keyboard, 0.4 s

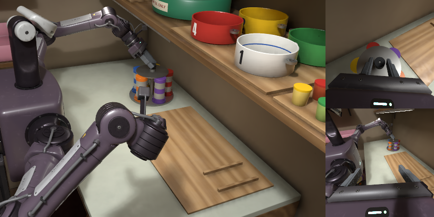R -52 499 799, -22 36 91, 97 0 23, 110. L -13 664 1558, 69 71 -14, -19 0 -98, 39. Base. Camera 827, 3 50 87, 100 -5 0

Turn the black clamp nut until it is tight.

L> d2 s2 q46
